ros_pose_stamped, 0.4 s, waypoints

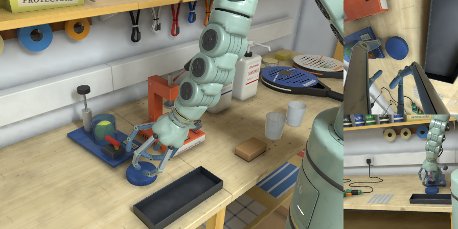R 540 -90 78, 48 -13 -87, 25 97 0, 72, tips 0 -89 192, -33 11 144, 11 15 191, -11 15 191, -62 -20 192. Camera 422 599 638, 5 -87 -49, -100 -7 1
pose: {position: {x: 0.5396, y: -0.0903, z: 0.0780}, orientation: {x: 0.124, y: 0.958, z: -0.034, w: 0.257}}
gripper: {position: 0.0716}
thumb: {thumb_x: 0.0000, thumb_y: -0.0895, thumb_z: 0.1924}
index: {index_x: -0.0328, index_y: 0.0106, index_z: 0.1443}
middle: {middle_x: 0.0107, middle_y: 0.0148, middle_z: 0.1911}
ring: {ring_x: -0.0108, ring_y: 0.0148, ring_z: 0.1912}
little: {little_x: -0.0620, little_y: -0.0201, little_z: 0.1919}

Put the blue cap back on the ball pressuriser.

pose: {position: {x: 0.5471, y: -0.0908, z: 0.0619}, orientation: {x: 0.127, y: 0.958, z: -0.036, w: 0.255}}
gripper: {position: 0.0789}
thumb: {thumb_x: 0.0000, thumb_y: -0.1013, thumb_z: 0.1904}
index: {index_x: -0.0328, index_y: 0.0103, index_z: 0.1442}
middle: {middle_x: 0.0114, middle_y: 0.0152, middle_z: 0.1911}
ring: {ring_x: -0.0105, ring_y: 0.0152, ring_z: 0.1913}
little: {little_x: -0.0618, little_y: -0.0203, little_z: 0.1919}
